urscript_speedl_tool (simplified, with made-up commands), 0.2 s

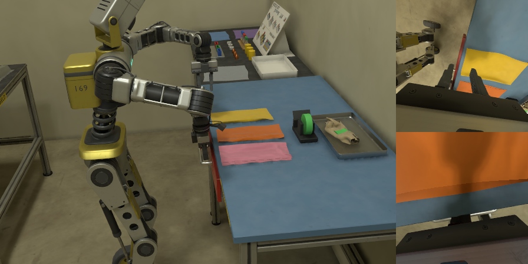R -22 914 1626, 7 100 1, 7 0 -100, 0. L -8 704 1855, 1 99 -14, 100 0 8, 38. Base. Camera 1713, -3 44 90, 100 6 0

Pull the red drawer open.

right: speedl(in_tool([-0.019, 0.001, 0.000, 0.00, 0.00, 0.00]), a=5)
right: rq_move(255)
left: speedl(in_tool([0.000, 0.000, 0.000, 0.00, 0.00, 0.00]), a=5)
left: rq_move(166)
set_base([0.000, 0.000, 0.00])
